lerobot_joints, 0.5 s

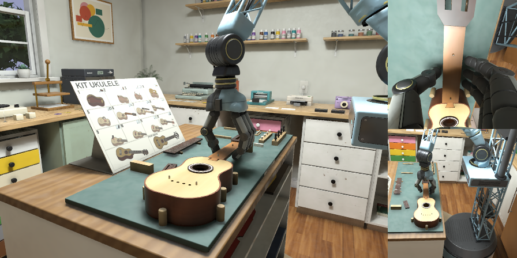R joints 11 32 40 131 -37 34 -123, 469 184 77, -6 -2 -100, -100 -1 6, 48, tips 0 -37 176, 30 35 178, 0 34 178, -30 34 178. Torso joints 542. Base. Camera 197 908 307, 46 -86 -22, -88 -47 1
{"j1.pos": 11.4, "j2.pos": 32.4, "j3.pos": 40.3, "j4.pos": 130.8, "j5.pos": -36.9, "j6.pos": 33.5, "j7.pos": -122.7, "grip.pos": 31, "thumb_x.pos": 0.0, "thumb_y.pos": -36.7, "thumb_z.pos": 175.5, "index_x.pos": 30.3, "index_y.pos": 34.7, "index_z.pos": 178.2, "middle_x.pos": 0.0, "middle_y.pos": 34.3, "middle_z.pos": 178.2, "ring_x.pos": -30.3, "ring_y.pos": 34.4, "ring_z.pos": 178.2, "t1.pos": 541.5, "forward.pos": 0.0, "left.pos": 0.0, "turn_left.pos": 0.0}

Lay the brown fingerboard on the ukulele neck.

{"j1.pos": 15.4, "j2.pos": 28.7, "j3.pos": 45.1, "j4.pos": 130.1, "j5.pos": -32.1, "j6.pos": 37.6, "j7.pos": -126.8, "grip.pos": 31, "thumb_x.pos": 0.0, "thumb_y.pos": -36.4, "thumb_z.pos": 175.5, "index_x.pos": 30.3, "index_y.pos": 35.0, "index_z.pos": 178.1, "middle_x.pos": 0.0, "middle_y.pos": 34.2, "middle_z.pos": 178.1, "ring_x.pos": -30.3, "ring_y.pos": 34.6, "ring_z.pos": 178.1, "t1.pos": 541.5, "forward.pos": 0.0, "left.pos": 0.0, "turn_left.pos": 0.0}
